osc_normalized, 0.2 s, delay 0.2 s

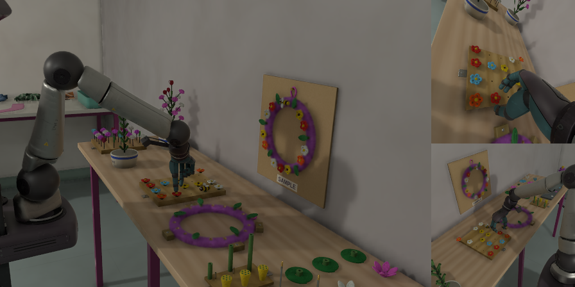R 476 -67 60, -1 0 -100, 58 82 -1, 39, tips 15 20 124, 24 73 125, 7 73 126, -10 40 66, -21 40 59. Base. Camera -92 -1206 557, 51 82 -26, 85 -52 3

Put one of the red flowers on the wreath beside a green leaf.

[0.000, 0.001, -0.013, 0.004, -0.007, 0.006, 0.45, 0.000, 0.006, 0.000, 0.000, -0.011, 0.000, 0.000, -0.016, 0.000, 0.000, 0.000, 0.000, 0.000, 0.000, 0.000, 0.000, 0.000, 0.000]
